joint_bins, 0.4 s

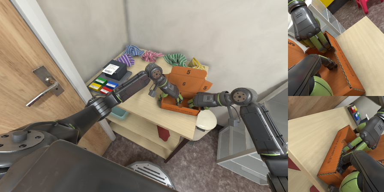R joints 38 32 -33 96 71 -78 -62, 496 -125 821, 28 2 -96, -4 100 1, 22, tips 15 30 123, 23 67 125, 6 66 124, -10 41 62, -21 40 56. L joints 44 17 -42 89 62 -81 -42, 491 23 818, 9 2 -100, -9 100 2, 93, tips 15 8 123, 23 -99 126, 7 -101 125, -10 -40 66, -21 -39 59. Torso joints 372. Base. Camera 91 26 1335, 59 22 -78, 35 -94 0

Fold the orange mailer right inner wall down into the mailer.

135 127 127 118 135 118 129 14 128 133 126 128 125 127 128 123 126 127 129 127 128 128 127 128 128 128 128 128 128 128 204 128 128 128 128 128 128 127 126 128 128 128 128 128 128 128 128 128 128 128
